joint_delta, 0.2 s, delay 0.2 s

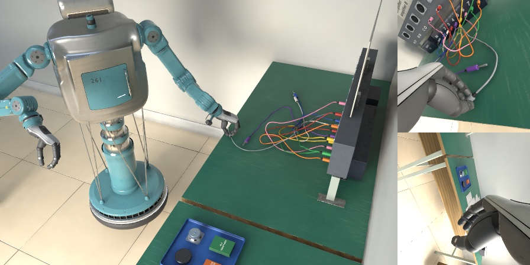R joints 33 66 -24 131 46 -68 -7, 485 -315 226, 38 -37 -85, 69 72 -1, 24, tips 15 27 124, 21 67 125, 4 66 125. L joints 8 27 1 104 -12 -96 71, 413 471 23, -5 6 -100, -30 -95 -5, 8, tips 14 -34 124, 21 -57 125, 4 -57 125. Torso joints 293. Base. Camera 1618 -195 1114, -73 30 -62, 42 91 -4

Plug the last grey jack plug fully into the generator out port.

R499501500501499501501501t500500500i500500500m500500500 L474568570590590473412493t502482494i499512496m500506497 B500500500
